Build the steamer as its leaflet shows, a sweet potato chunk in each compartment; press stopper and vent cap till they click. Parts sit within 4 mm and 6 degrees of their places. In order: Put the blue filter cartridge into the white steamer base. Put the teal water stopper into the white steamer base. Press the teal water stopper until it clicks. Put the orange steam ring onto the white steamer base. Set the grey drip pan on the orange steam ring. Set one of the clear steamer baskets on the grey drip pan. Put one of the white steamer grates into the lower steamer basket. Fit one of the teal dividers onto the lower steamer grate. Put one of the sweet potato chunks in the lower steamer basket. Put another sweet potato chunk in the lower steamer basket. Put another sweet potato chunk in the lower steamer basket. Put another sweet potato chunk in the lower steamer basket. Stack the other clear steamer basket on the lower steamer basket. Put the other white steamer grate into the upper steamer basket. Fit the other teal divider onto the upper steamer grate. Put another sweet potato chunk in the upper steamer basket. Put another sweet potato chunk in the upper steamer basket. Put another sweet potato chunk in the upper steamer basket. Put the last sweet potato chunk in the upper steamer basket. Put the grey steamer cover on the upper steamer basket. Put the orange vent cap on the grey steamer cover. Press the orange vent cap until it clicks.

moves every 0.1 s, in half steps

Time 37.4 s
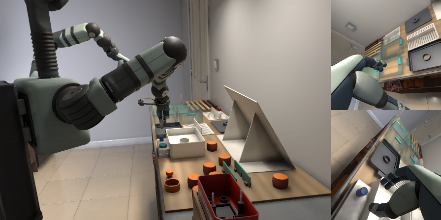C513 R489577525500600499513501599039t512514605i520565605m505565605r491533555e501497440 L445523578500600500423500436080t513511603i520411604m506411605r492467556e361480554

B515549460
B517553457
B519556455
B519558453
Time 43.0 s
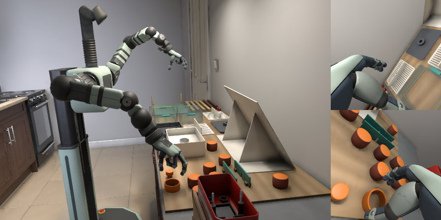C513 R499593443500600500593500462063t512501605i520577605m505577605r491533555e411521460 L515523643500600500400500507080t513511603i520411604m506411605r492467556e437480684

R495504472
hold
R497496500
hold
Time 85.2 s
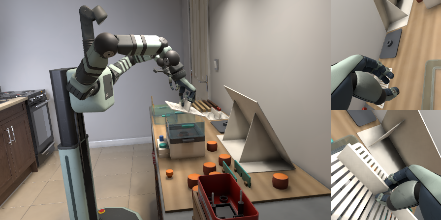C513 R515553513475596491596526509000t512532604i520545605m505545605r491536547e443487490 L510557653500600500416500554016t513475604i520446605m505447605r492466555e433507704

hold
hold
hold
hold
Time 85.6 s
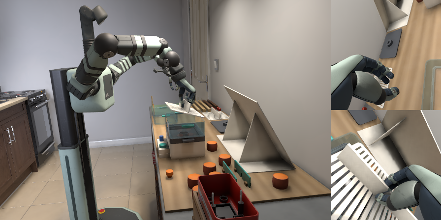C513 R515553513475596490596526509000t512532604i520545605m505545605r491536547e443487489 L510557654500600500416500554016t513475604i520446605m505447605r492466555e433507704

hold
R496504517498502496500
R493508534496504492500
R494512533496504492500
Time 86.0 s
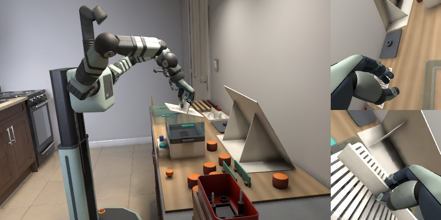C513 R515555518478597489597523507000t512532604i520545605m505545605r491536547e443487490 L510557653500600500416500554016t513475604i520446605m505447605r492466555e433507704

R494514523499504494500i500497499m499495498
R495516514
R497516508
R498516506
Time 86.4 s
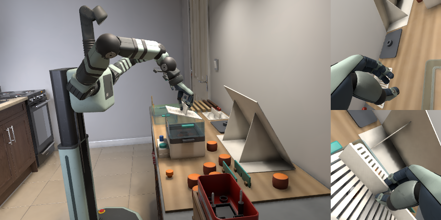C513 R514559521480597489598521506000t512532604i520545605m505545605r491536547e444488491 L510557653500600500416500554016t513475604i520446605m505447605r492466555e433507704

R498516503
R499516502
R500518500
R501518496504502501500
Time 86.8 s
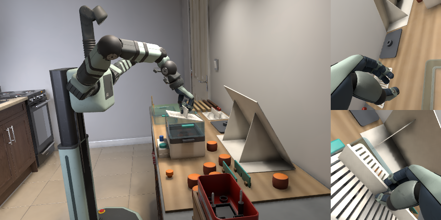C513 R515563521480597489598521506000t512532604i520545606m505545605r491536547e446489491 L510557654500600500416500554016t513475604i520446605m505447605r492466555e433507704

R502518494
R501510496503502500500
R498502499503500500500
hold
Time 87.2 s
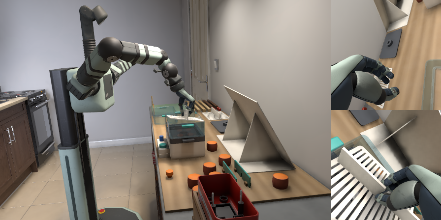C513 R515565521479597492598521505000t512532604i520545605m505545605r491536547e446491489 L510557653500600500416500554016t513475604i520446605m505447605r492466555e433507704

Ri499496498m500496498
hold
hold
R499504494507500505500
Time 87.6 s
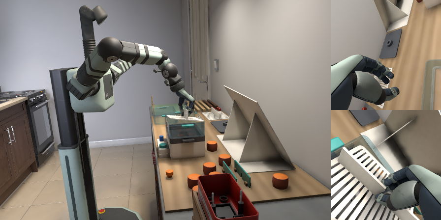C513 R515565521479597493597522506000t512532604i520545605m505544605r491536547e446491489 L510557653500600500416500554016t513475604i520446605m505447605r492466555e433507704

R500512493515500510500
R502518494522502513500e511530488
R503520492522500513500e510534485
R497526493516500502500
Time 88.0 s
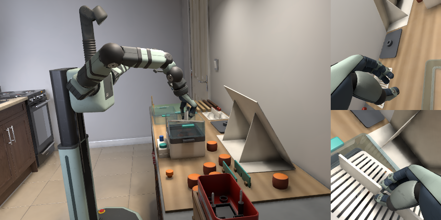C513 R516569520470595507595530509000t512531604i520544605m505543604r491536547e447497487 L510557653500600500416500554016t513475604i520446605m505447605r492466555e433507704

R492532497509500487500
R488530499505500476500t501510497i499498500m500499500
R487534498503500475500
R491530496502502477500t501512497
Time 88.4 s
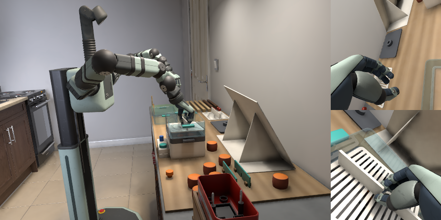C513 R515576520486598511599513511000t513532604i520545605m505545605r491536547e442503478 L509557654500600500416500554016t513475604i520446605m505447605r492466555e433507704

R492518497502502480500 L500498497
R493508500t500509497i499496498m500496498
hold
hold
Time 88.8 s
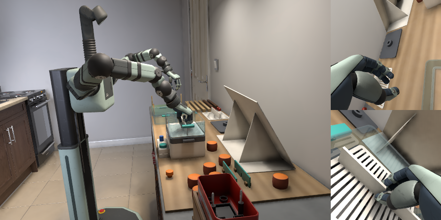C513 R514578520493599512599506510000t513532604i520545605m505545606r491536547e439505475 L510557653500600500416500554016t513475604i520446605m505447605r492466555e433507704

hold
Rt500506498i499497499m500497498
Rt500502500i500499500m500499500
Rt501500500i500501500m500501500
Rt500499500
Ri500501500m500501500
Rt500499500i500501500m500501500
Rt500497500i500503500m500503500
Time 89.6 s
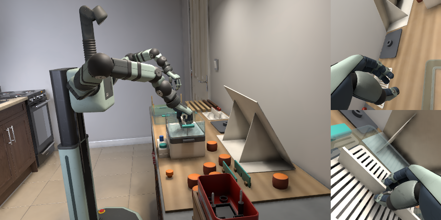C513 R514578520492599512599506510004t513530605i520547605m505547606r491536547e439505475 L510557653500600500416500554016t513475604i520446605m505447605r492466555e433507704

Rt500495500i500506500m500507500r500499502
Rr500499504
Ri500504500r500499504
Rm500501500r500499505
